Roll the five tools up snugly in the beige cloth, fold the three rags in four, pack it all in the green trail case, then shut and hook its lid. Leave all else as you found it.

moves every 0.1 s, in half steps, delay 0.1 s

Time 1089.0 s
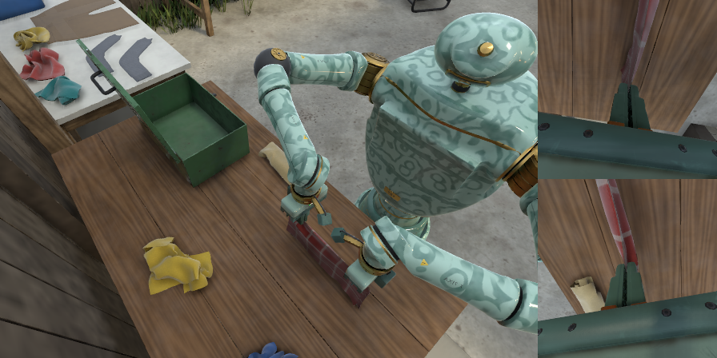C554 R517678343500600500422500437002e500608412 L548678304501600500578499562002e615626272

R417494505 L417494505
R421498505 L423500506
R430504505 L431506503
R439506505 L438508502
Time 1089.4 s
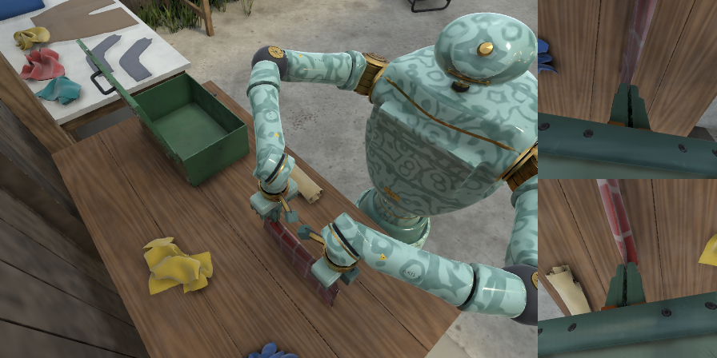C554 R499677344501600500422501437002e499609415 L531677305502600501578498562002e601626280

R451506504 L450508502
R462506503 L463508502
R481504502 L482506500
R495500502
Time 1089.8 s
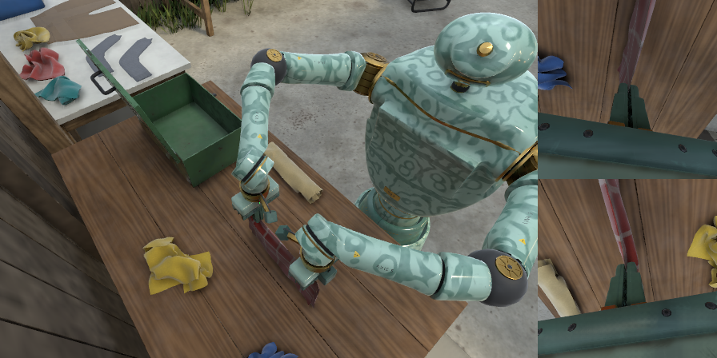C554 R490679344501600500422501437002e498611416 L521678305501600501578499562002e592627288

hold
hold
L502500501500500500500
hold
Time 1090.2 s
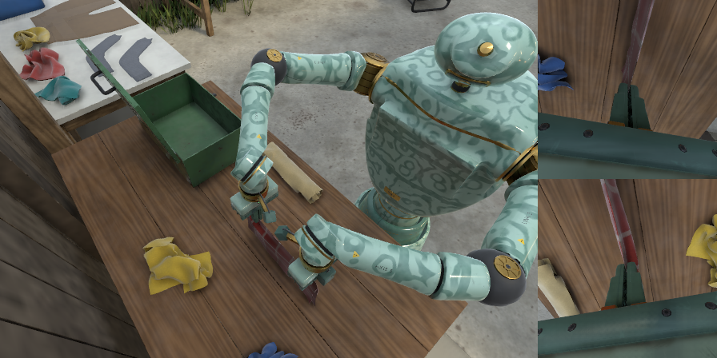C554 R489679344500600500422500437002e498611416 L521678305501600500578499562002e591628288

hold
hold
hold
hold
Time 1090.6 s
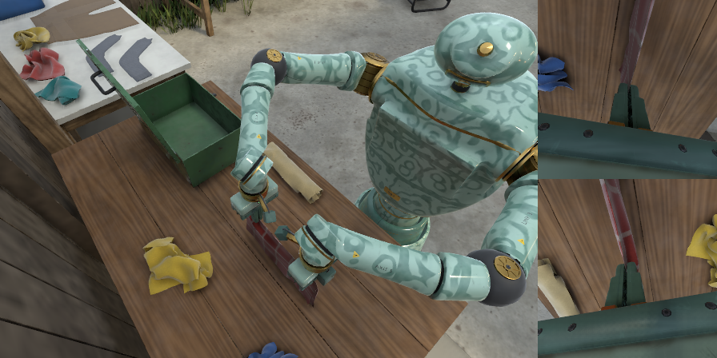C554 R489679344500600500422500437002e498611416 L521678305501600500578499562002e591628288

hold
hold
hold
hold
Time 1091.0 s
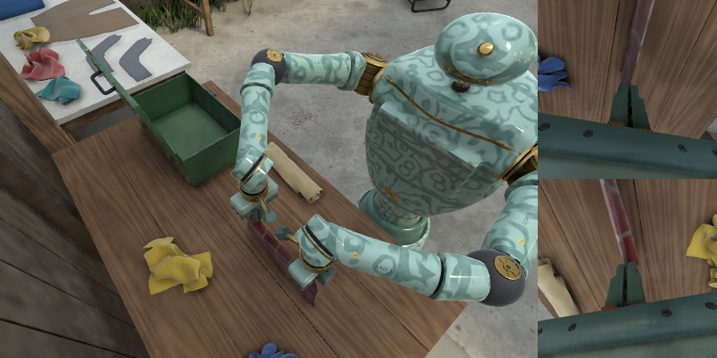C554 R489679344500600500422500437002e498611416 L521678305501600500578499562002e591628288

hold
hold
hold
hold
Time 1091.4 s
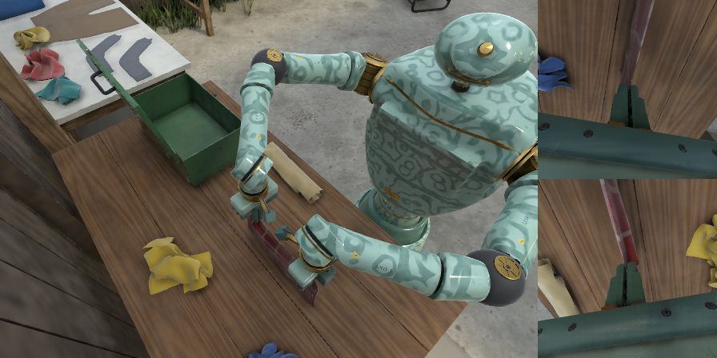C554 R489679344500600500422500437002e498611416 L521678305501600500578499562002e591628288

hold
hold
hold
R502500501499500502500 L502500501
R507510504498500504500 L504510504498500504500
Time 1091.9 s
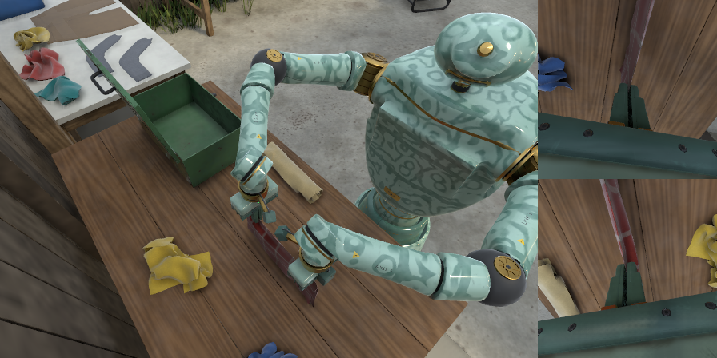C554 R489679344500600500422500437002e498611416 L521679305501600500578499562002e591628288

R512522508495502506500 L509522509495500506500
R516532513494502508500 L515530514493500510500
R520536517493500510500 L521536520493500510500
R526538520493500510500 L526538520493500510500
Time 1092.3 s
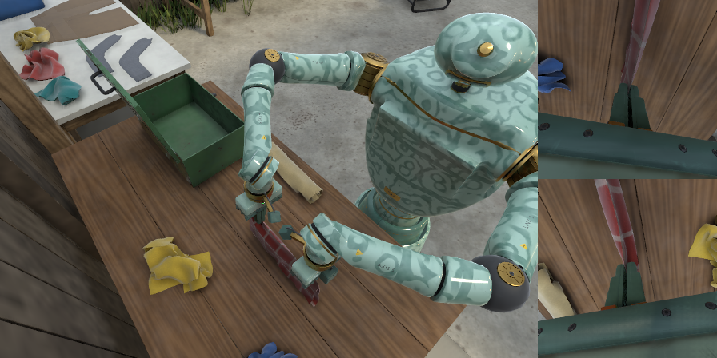C554 R491683346496600497422495438002e497613419 L523683307496600497578505562002e594630286

R528538521490500511500 L528538521492500512500
R528536521490500511500 L528536523492500512500
R529534522493500510500 L528534523491500509500
R528534523493500510500 L528534523491500509500
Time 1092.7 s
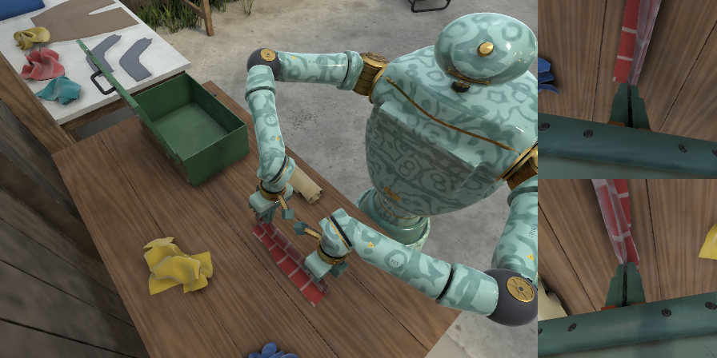C554 R497692350488599490423485439002e495616424 L528691311488599491577515562002e599635282

R528536523490500511500 L528534523492500512500
R530534524489500512500 L528532523491500513500
R530532524491500513500 L530532524490500511500
R531530523492500512500 L530530524490500511500
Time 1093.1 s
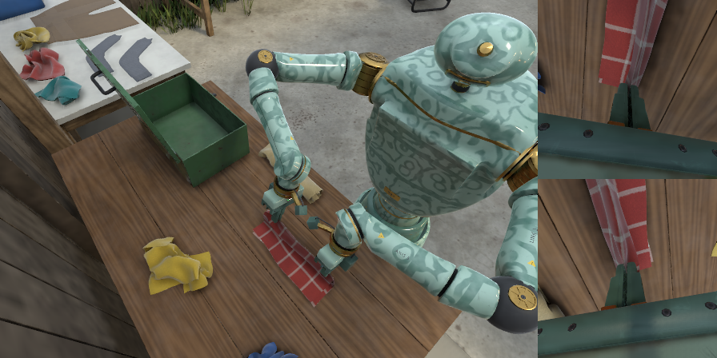C554 R503699355480597484424474440002e494619428 L534699316480597485575525561002e602639280

R530530524492500512500 L530530524489500512500
R530530524489500512500 L530530524489500512500
R530528524489500512500 L530526524490500511500
R528526523492500512500 L528524523490502511500
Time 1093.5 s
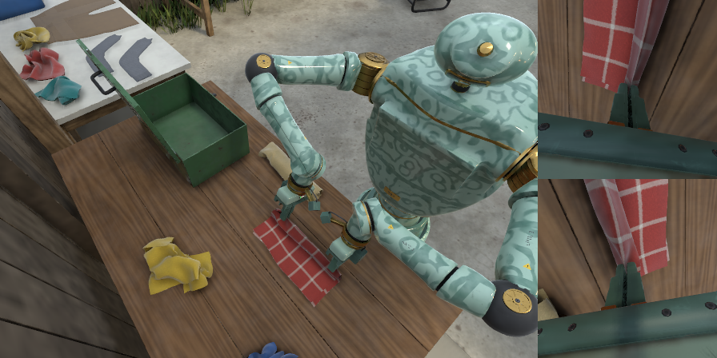C554 R509706360471593477427463442002e493622429 L540705321471593477572537559002e603642279

R528522521492500512500e500512487 L527522523493502510500
R522518518494500508500 L522516518494500508500
R516512513496500507500 L516512513495500506500
R510506507498500504500 L510506507
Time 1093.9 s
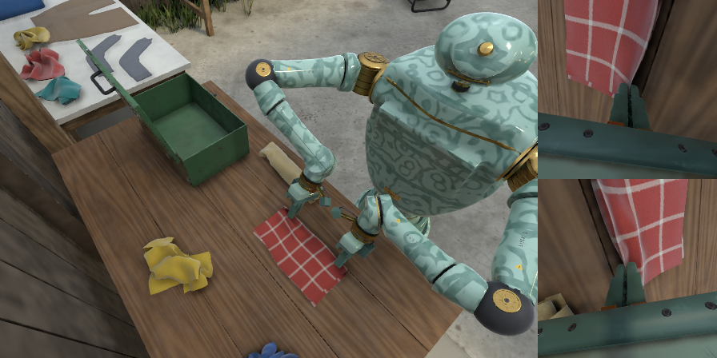C554 R515711364464589471430454445002e493626428 L546710326465589472570545556002e603646280

hold
hold
hold
R503500504500500500512 L503500504499500502512
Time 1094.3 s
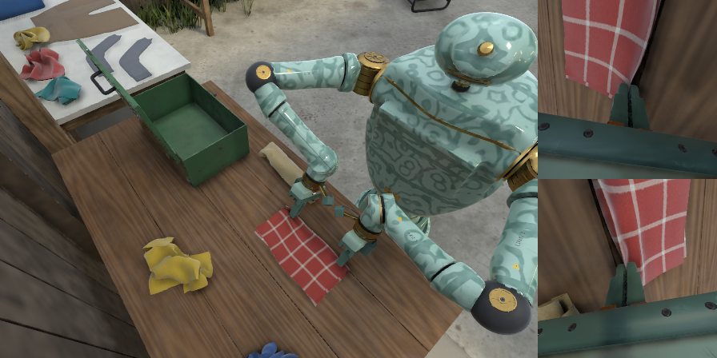C554 R516712365463588471431453445002e493626427 L547711326463589471569546555002e602647281

R506498505 L506500505
R512498508e502492492 L512500508
R515498510e503484486 L514498512
R520490514e504480488 L519490516
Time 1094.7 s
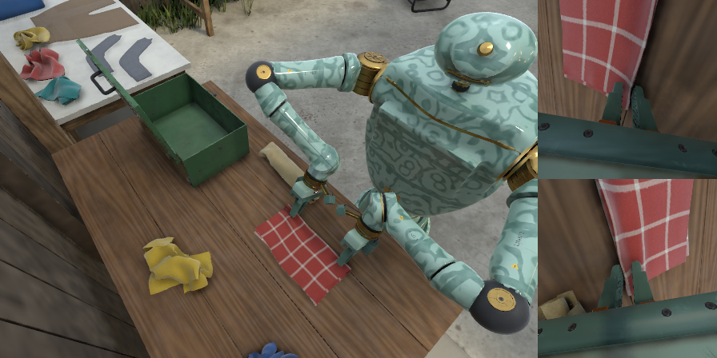C554 R518712366463588471431453445014e493626426 L549711328463588471569547555014e602647281

R520482517e502480496 L519482516
R512486511 L512486511
R504496504
L500498500
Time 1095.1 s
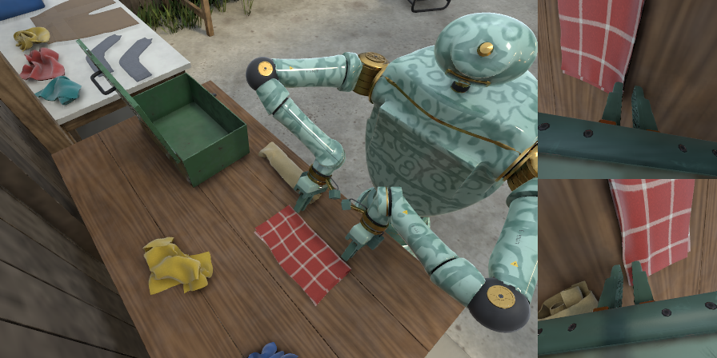C554 R521709369463588471431453445014e494622425 L552709330463588471569547555014e601645281

hold
hold
hold
R501490494500508496540 L504494496502498496500
R502478487501516489540 L509486491505498494500
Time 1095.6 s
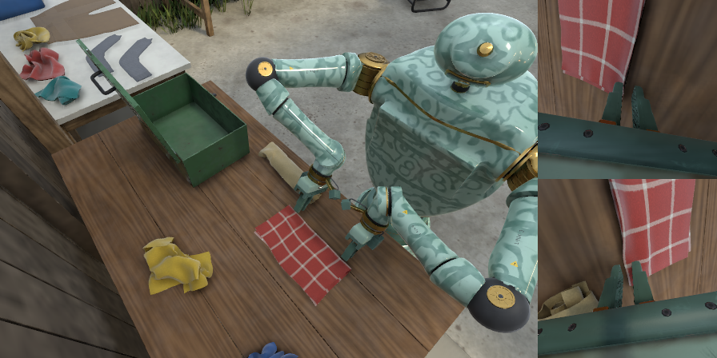C554 R521709369463588471431453445014e494622425 L552709330463588471569547555014e601645281

R502468483499524484529 L513478487506498492500
R502464479500528482500 L516476481507498490500
R503464477501530480500 L516474481510498489500
R503468477500530478500 L517476480510498489500
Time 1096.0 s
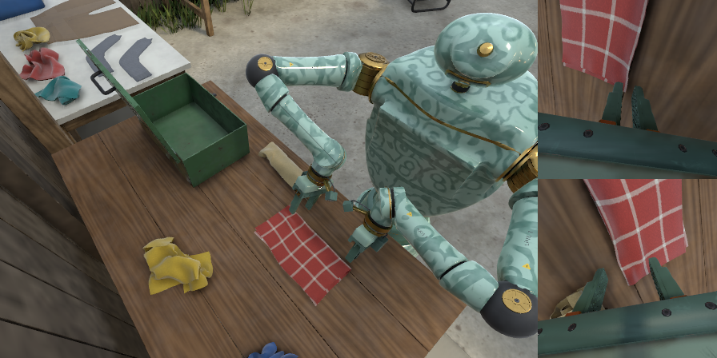C554 R521704366468592477418461457058e494621426 L554705327468591474571541558014e605641278

R503478477500530478500 L517476480510498489500
R501488476501532480500 L517476480510496489500
R500494473501534485500 L518478478510496489500
R499498475501534489500 L519480476507496490500
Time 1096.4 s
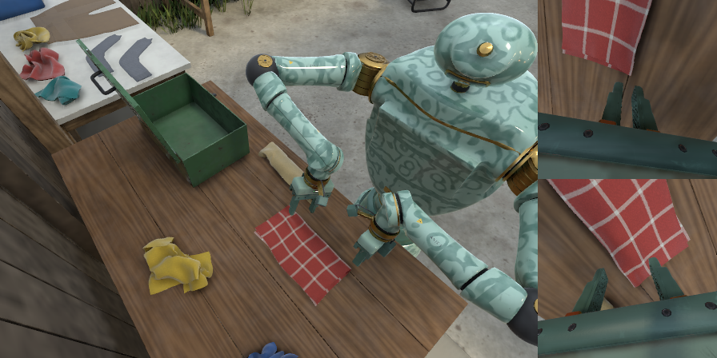C554 R521699360479596484406475478058e494621425 L558699323476595481572531562014e611637274

R497500474500534491500 L517482475506490492500
R496500473500536491500 L516482477507486495500e529492488
R497500471502536492500 L517482475507484495500
R497502471502536492500 L519482476505484494500
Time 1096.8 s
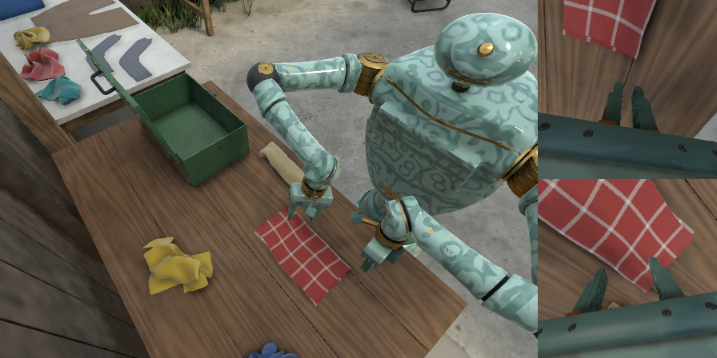C554 R521699355483598489401483503058e494624420 L561695318483597485570523568014e618634271

R497502471500536491500 L519484476505484494500
R497502471500536491500 L517484475507486495500
R498502472501536489500 L518484473507486495500
R498502472500534491500 L521484472507484495500
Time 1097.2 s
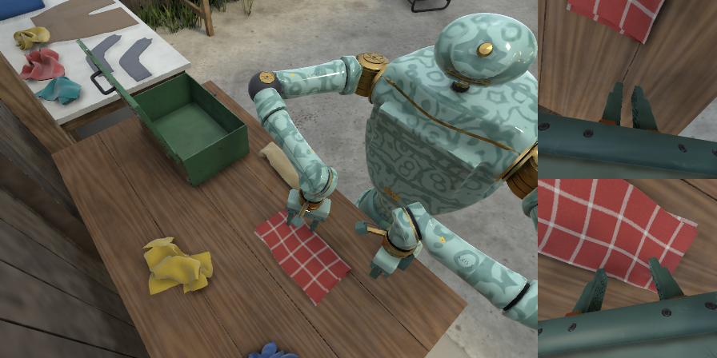C554 R520699348488599495405490530058e496627415 L565692312488599488562516576014e624631269

R497502474500534491500 L519484471504484496500
R499504475502536492500 L518484473504484496500
R501504476502536492500 L518486473507484495500
R501506476500536491500 L519488471507484495500
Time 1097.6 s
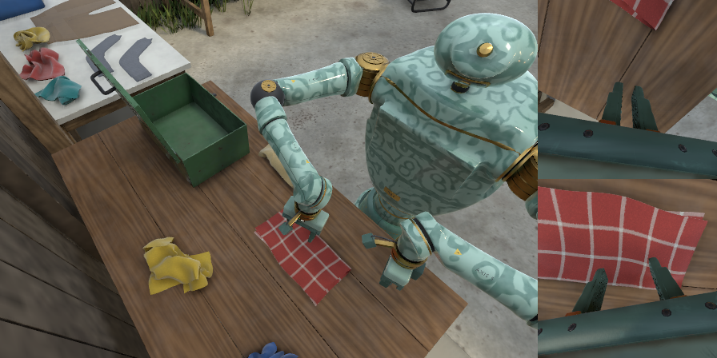C554 R520700342494600498416496554058e497630410 L569689306493599492553511584014e631629267

R500512478499536493500 L521488472505484494500
R502522483501534494500 L521488472505486494500
R502538487500526496500 L518490473507486495500
R502550492498518499500 L517492475506488496500
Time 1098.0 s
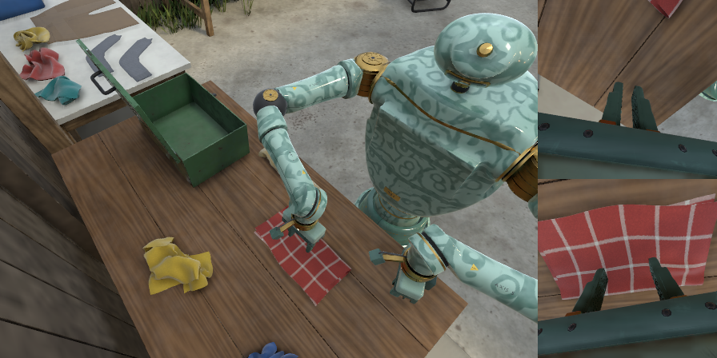C554 R520703338499600500433499574058e499635406 L573686300498600496544504590014e638627266

R501548498499510502500 L513494480504490497500
R500534500 L510496485502492496500
R500518500
L503498499
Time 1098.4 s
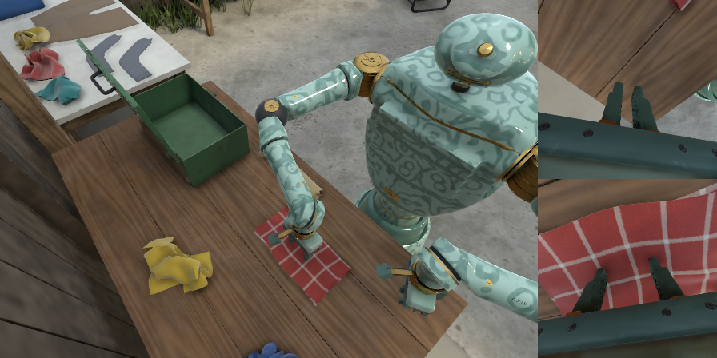C554 R520713336500600500440500580058e500641404 L576685295500600500537500593014e642627266

L502498501500500500500
hold
hold
R501502503
R501504503
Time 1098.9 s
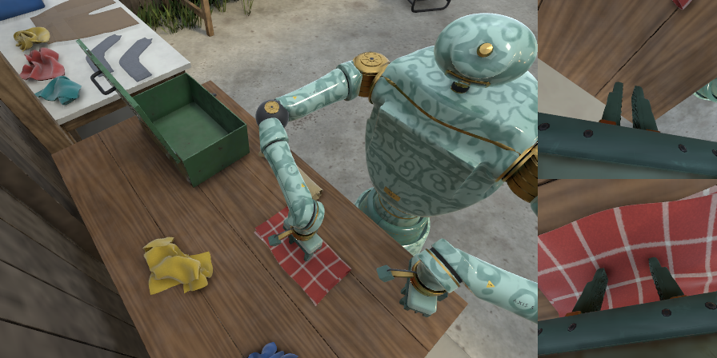C554 R520713336500600500439500580058e500641404 L576685295500600500536500593014e642627266

R502506501
R500506500500500500492
hold
hold
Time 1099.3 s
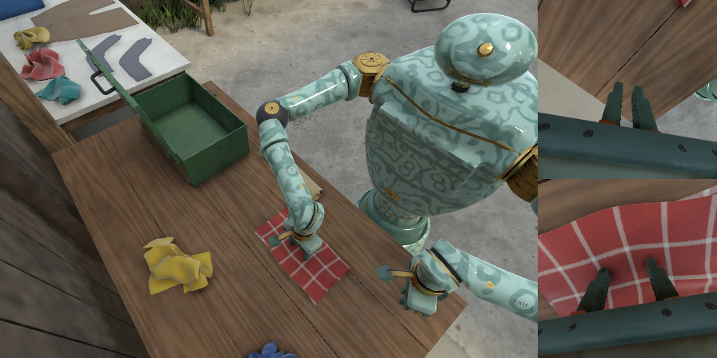C554 R520715336500600500439500580050e500642404 L576685295500600500536500593014e642627266

hold
R502504501500500500491
R502506501
hold
hold
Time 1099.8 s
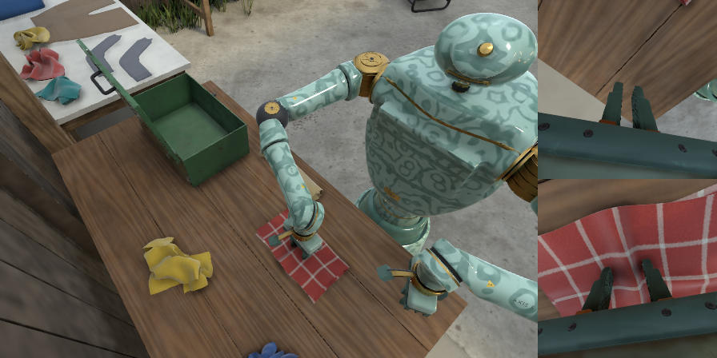C554 R520715336500600500439500580041e500642404 L576685295500600500536500593014e642627266

R501506503500500500492 L500500500
hold
R499504502500500500492
hold
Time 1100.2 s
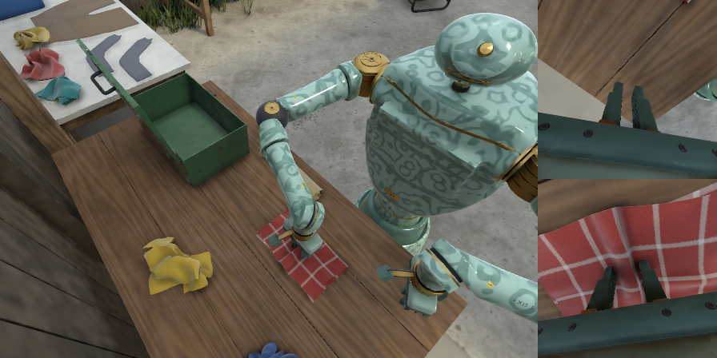C554 R520715336500600499439500580026e500642405 L576685295500600500536500593014e642627266

R499506502501500498492
hold
R501506503500500500491
R502506501502500501491
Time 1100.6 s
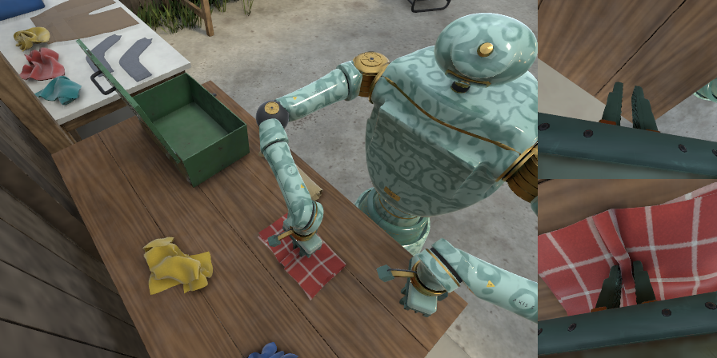C554 R520715336500600500439501580013e500642405 L576685295500600500536500593014e642627266

R502506501502500501493
R501506503500500500493
R501506503500500500494
R501504503500500500494
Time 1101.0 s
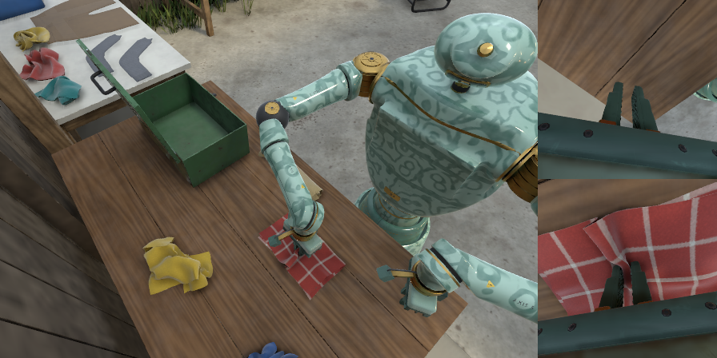C554 R520715336500600500439500580012e500642404 L576685295500600500536500593014e642627266

R501506503500500500494
hold
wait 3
R500486500
R502470501
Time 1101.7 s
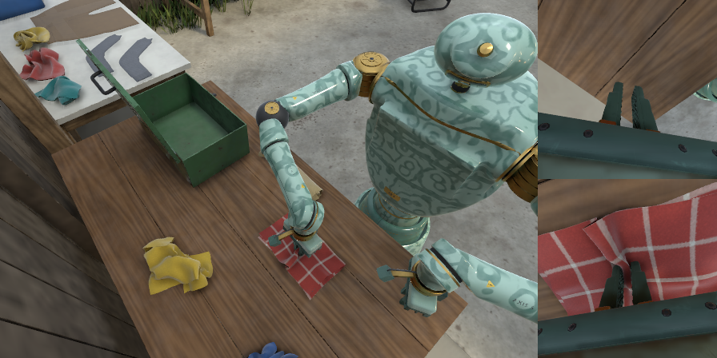C554 R520715336500600499439500580012e500642405 L576685295500600500536500593014e642627266

R500450500
R502438501
R502430501
R500428500
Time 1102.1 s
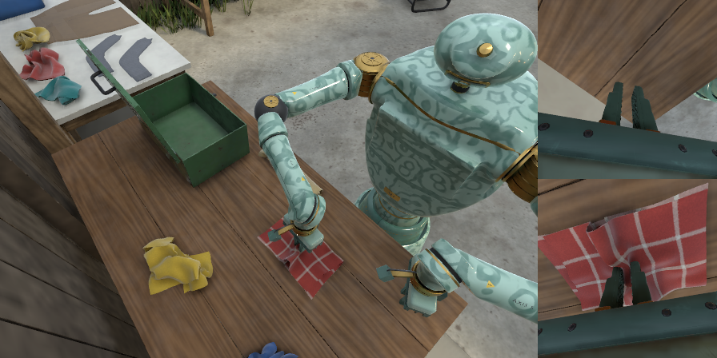C554 R520705336500600499440500580012e499637405 L576685295500600500536500593014e642627266

R498426504
R498424508
R496432512
R495444513
